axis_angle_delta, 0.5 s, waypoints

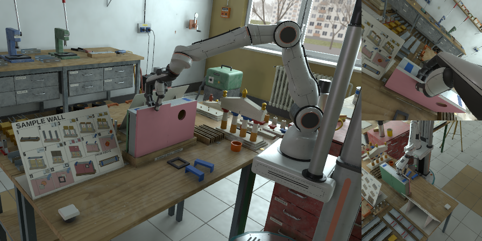R 663 290 283, 2 -2 -100, 99 -13 3, 8, tips 22 51 176, 34 80 178, 10 81 178, -15 61 79, -31 60 72. Base. Camera -251 1315 759, 55 -75 -36, -78 -62 9

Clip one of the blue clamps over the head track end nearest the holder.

position: 0.0 0.0 0.2; gripper: 0.8; thumb: 0.0 0.1 0.0; index: 0.0 0.0 0.0; middle: 0.0 0.1 0.0; ring: 0.0 -0.3 0.9; little: 0.1 -0.3 0.7
base: 0.0 0.0 0.0
